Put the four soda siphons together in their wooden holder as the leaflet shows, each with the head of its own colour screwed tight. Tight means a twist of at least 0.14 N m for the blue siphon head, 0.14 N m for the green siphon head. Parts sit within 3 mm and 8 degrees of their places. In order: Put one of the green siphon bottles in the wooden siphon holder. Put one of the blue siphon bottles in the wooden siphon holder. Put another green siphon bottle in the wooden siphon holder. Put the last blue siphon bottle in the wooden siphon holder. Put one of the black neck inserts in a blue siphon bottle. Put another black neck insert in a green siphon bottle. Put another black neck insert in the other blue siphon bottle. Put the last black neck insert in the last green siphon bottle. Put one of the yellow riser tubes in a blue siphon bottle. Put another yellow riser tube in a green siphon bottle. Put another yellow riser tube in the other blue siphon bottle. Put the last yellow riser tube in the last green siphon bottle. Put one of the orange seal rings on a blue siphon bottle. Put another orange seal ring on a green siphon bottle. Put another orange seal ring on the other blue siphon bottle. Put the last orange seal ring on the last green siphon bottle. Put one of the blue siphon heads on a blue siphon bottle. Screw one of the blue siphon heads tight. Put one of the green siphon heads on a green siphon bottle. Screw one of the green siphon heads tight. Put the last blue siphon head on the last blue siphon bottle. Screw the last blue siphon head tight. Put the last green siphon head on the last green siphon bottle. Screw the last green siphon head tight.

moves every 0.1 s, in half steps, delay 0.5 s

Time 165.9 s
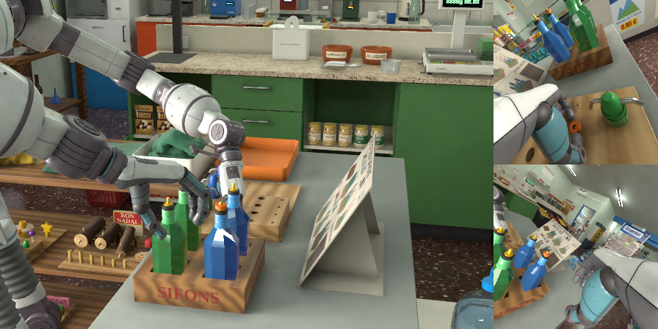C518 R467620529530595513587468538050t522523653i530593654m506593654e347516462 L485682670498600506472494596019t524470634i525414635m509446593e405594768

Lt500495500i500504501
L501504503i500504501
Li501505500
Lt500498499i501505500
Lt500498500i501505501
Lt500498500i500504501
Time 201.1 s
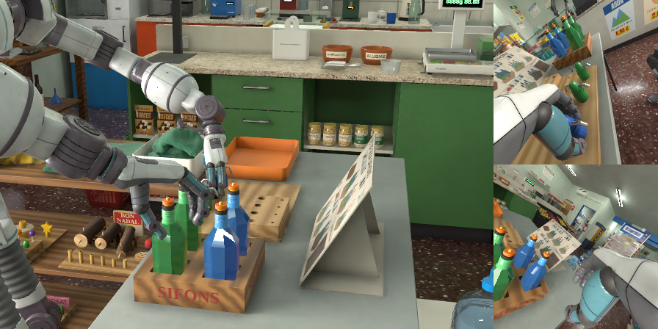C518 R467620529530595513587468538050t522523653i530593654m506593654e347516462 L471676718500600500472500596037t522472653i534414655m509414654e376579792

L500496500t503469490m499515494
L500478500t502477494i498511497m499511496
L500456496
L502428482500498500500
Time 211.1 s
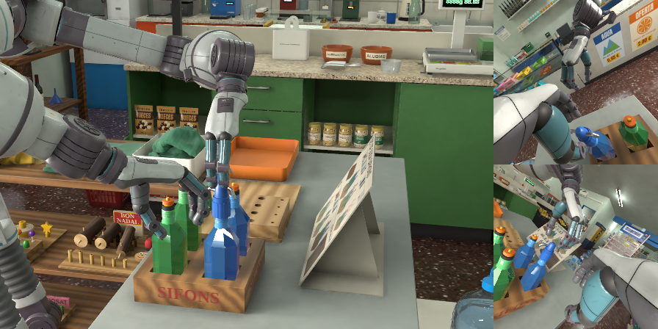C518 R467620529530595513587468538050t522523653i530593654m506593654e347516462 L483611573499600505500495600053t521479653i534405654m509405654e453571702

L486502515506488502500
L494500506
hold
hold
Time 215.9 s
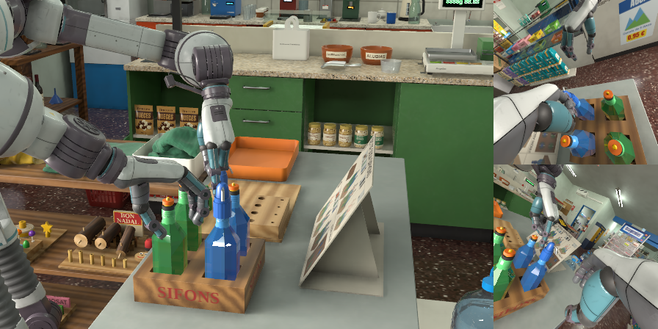C518 R467620530530595513587468538050t522523653i530593654m506593654e347516462 L480621598493598519470479593000t536400613i531370653m507450580e449570721

L455500452i501502501
L440502471i501498500
L435502501i501497499e498502518
L438502527i502497499
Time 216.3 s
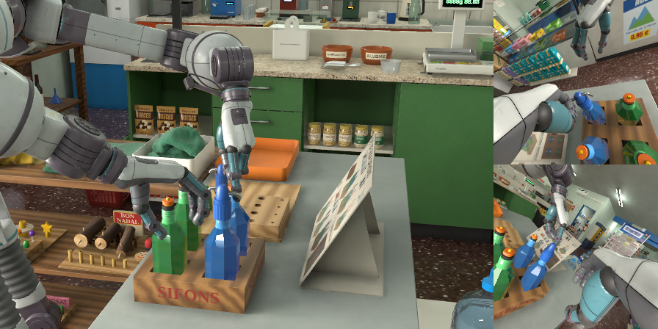C518 R467620529530595512587468538050t522523653i530593654m506593654e347516462 L489621589492598520470479593000t536401614i528376655m507450580e452568712

L457500553
L480500565
L510500566i500502501
L534502558
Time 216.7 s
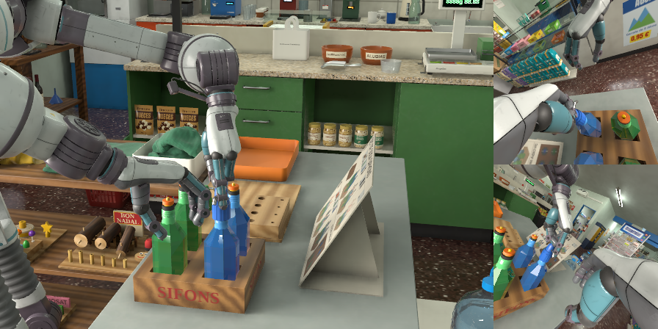C518 R467620529530595513587468538050t522523653i530593654m506593654e347516462 L480621580493598520469479593000t536402614i529370653m507450580e453569705

L556502536i500504501
L568502513i499507502
L564500482i499508503e513488465
L552500460i499508502e518486450
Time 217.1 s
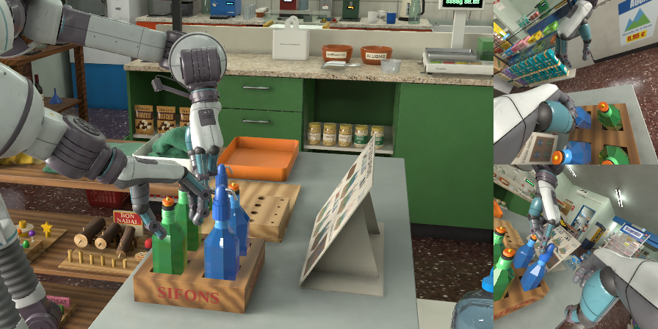C518 R467620529530595513587468538050t522523653i530593654m506593654e347516462 L472621591494598519469480593000t536402614i530368653m507450580e451570716

L529500440i500508502
L508502436i500508502
L497502456i500503501
Li500500501
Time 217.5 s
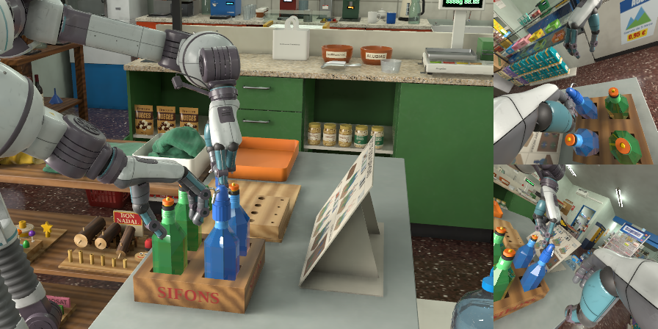C518 R467620530530595512587468538050t522523653i530593654m506593654e347516462 L484622597493598519470479593000t536401613i530372654m507450580e449570721

Li501498500
Li501497499
L495500497
L475502479
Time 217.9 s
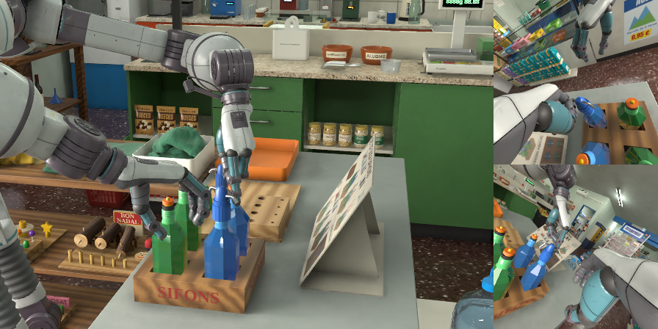C518 R467620529530595512587468538050t522523653i530593654m506593654e347516462 L489622586492598520470479593000t536402614i529376655m507450580e453568709

L452502464i500502501
L435502475i501504501
L433502500i502505502
L445502522i501503501e493500533
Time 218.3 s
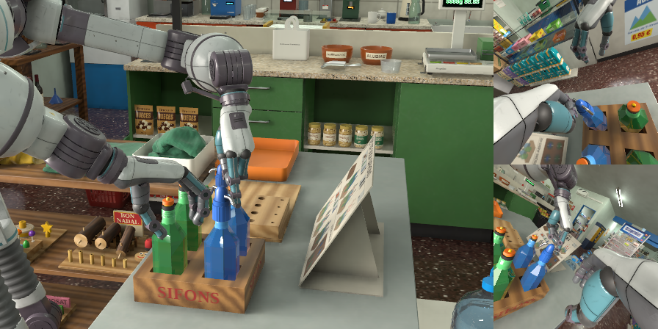C518 R467620530530595512587468538050t522523653i530593654m506593654e347516462 L489622585493598520469479593000t536402614i530369653m507450580e453568707

L461500535i500501500
L480498535
L492502528i500502501
L497502519i500505502
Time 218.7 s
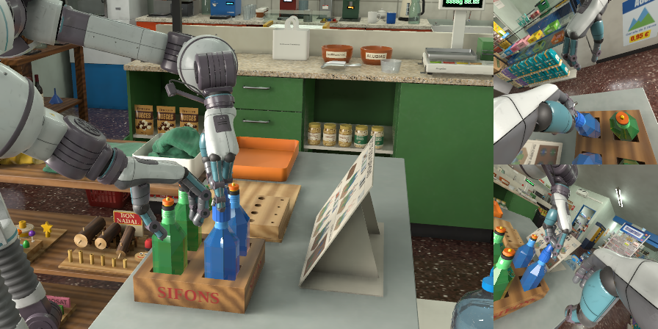C518 R467620529530595513587468538050t522523653i530593654m506593654e347516462 L479622580493598520469479593000t536401613i529370653m507450580e453569705

L499502516i500508503
L500502514i500514505
Li500519505
Li500518505
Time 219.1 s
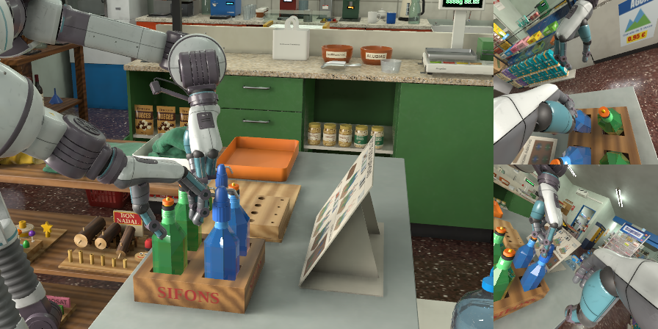C518 R467620529530595513587468538050t522523653i530593654m506593654e347516462 L472622586494598519469480593000t536402614i530367652m507450580e452570712

Li500515504
Li499508503
L500500507
L501500506i498508502
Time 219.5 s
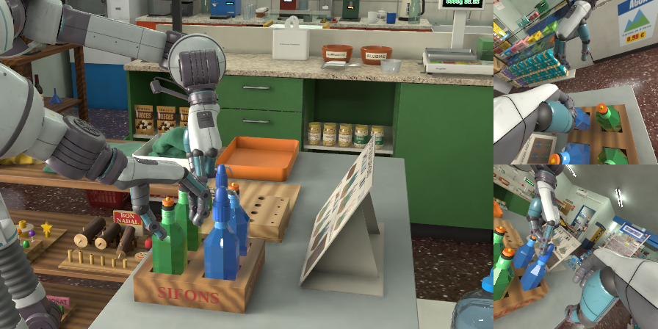C518 R467620529530595513587468538050t522523653i530593654m506593654e347516462 L471622588493598519470480593000t536401613i530366652m507450580e451570715

L503500492i498509503
L503496481i498508502
L503476481i498508502
L503456488i500506502
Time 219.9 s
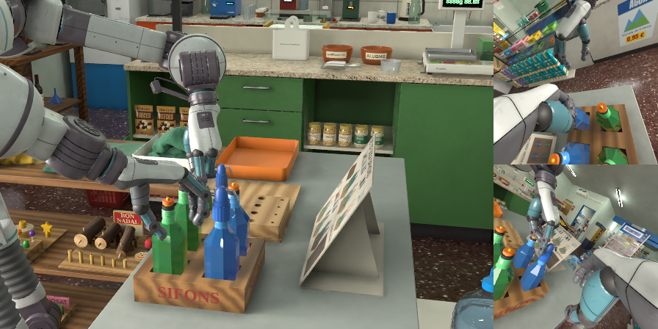C518 R467620529530595513587468538050t522523653i530593654m506593654e347516462 L471622588493598519470480593000t536401613i530368653m507450580e451570715

L502446494i501501500
L498448496t501495493i502499500
L498458499
L501472498
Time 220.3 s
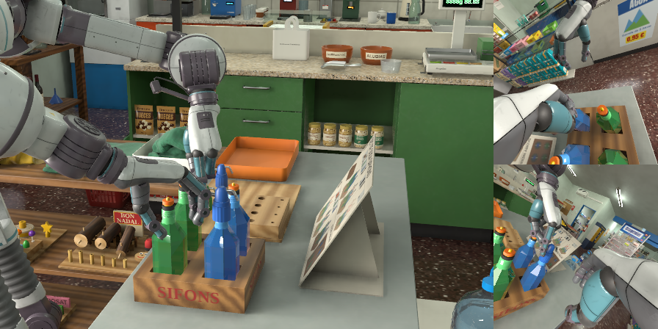C518 R467620530530595513587468538050t522523653i530593654m506593654e347516462 L471622586493598520470479593000t536402615i529370653m507450580e451570713

L500490500
hold
hold
hold
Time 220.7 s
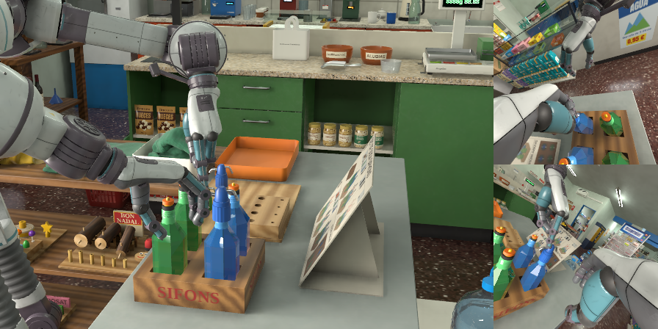C518 R467620529530595513587468538050t522523653i530593654m506593654e347516462 L472611585493598520469479593000t536403614i529369653m507450580e453565711

L498504518t491539531i504505502m500494544e497496519
L496508540498500499500t485577540i504509501m502455574e489500543
L494514569496500500500i502511501m501452563e476512575
L490520591494500498500i500510500e465520596
L488526604494500498500t498518501i500509500e455522607
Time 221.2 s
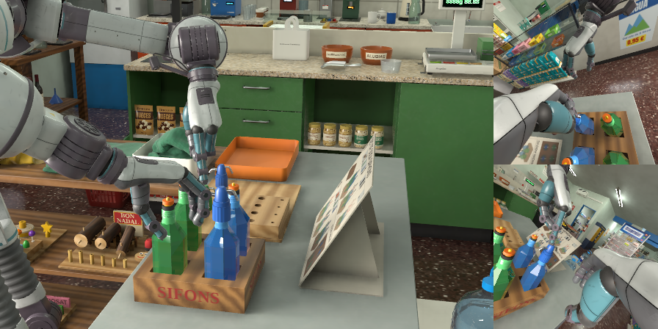C518 R467620529530595513587468538050t522523653i530593654m506593654e347516462 L472609585493598520470479593000t536402613i530368653m507450580e453563711

L487530606494500498500t499507500i500510500e447522609
L488532604494502498500t500504500i500510500e442520605
L487536601496502500500t500499500i500510500e435518601
L487540601496502500500t500497500i500510500e431518596
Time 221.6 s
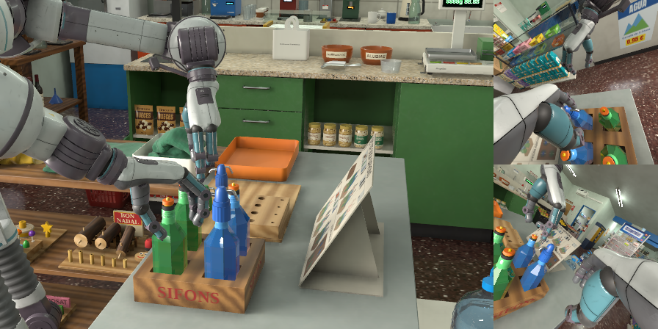C518 R467620529530595513587468538050t522523653i530593654m506593654e346516462 L471610592494598519470480593048t524465652i533378655m508416651e451564719

L489540600496500500500i500510500e426514593
L487548601494500501500t500497500i501500500m500501500e424514589
L489546600494500498500t500489499i500502500m500505499
L488550597494502498500t500499500i500503500m500499500
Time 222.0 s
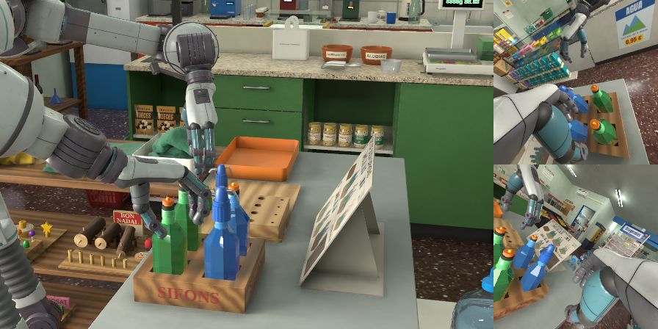C518 R467620530530595513587468538050t522523653i530593654m506593654e346516462 L468616614496599514470486594063t521482653i533391655m509406655e440568742

L489550595496502500500t500497500m500500499
L490554593496502500500t500505500i500503500m500497500
L490560591494500498500
L490570582494500498500e428502546
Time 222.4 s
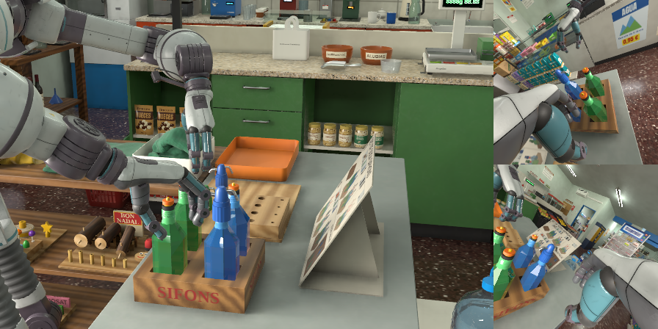C518 R467620529530595513587468538050t522523653i530593654m506593654e346516462 L466625635497599510470490595055t522479653i533402655m509406655e425572762

L491576566494500498500e443504533
L496576543
L498570522497502501500
L500550507498502499500
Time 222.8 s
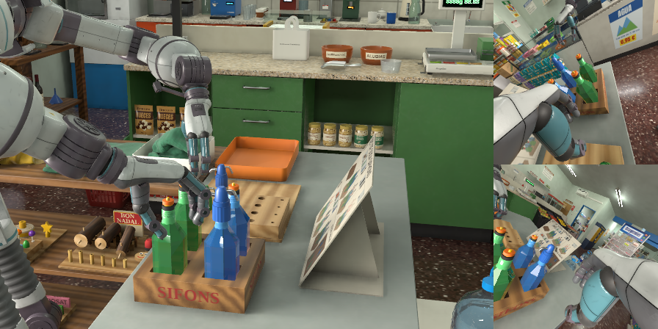C518 R467620529530595513587468538050t522523653i530593654m506593654e346516462 L463635654498600505471494596049t522475653i533405655m509407654e407574777

L499532502
L500516500
hold
hold
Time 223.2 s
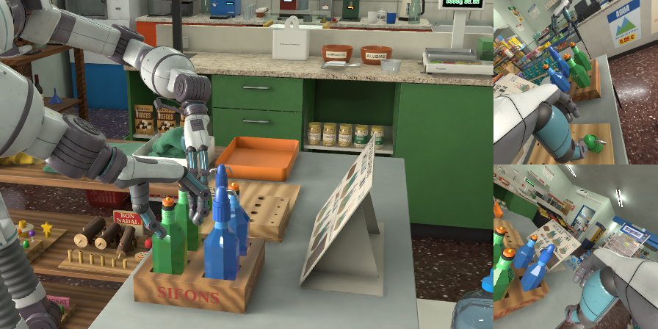C518 R467620530530595513587468538050t522523653i530593654m506593654e347516462 L461650668499600501471499596053t521479653i533405655m509405654e395575785

hold
L500522500
L500548500
L497572501
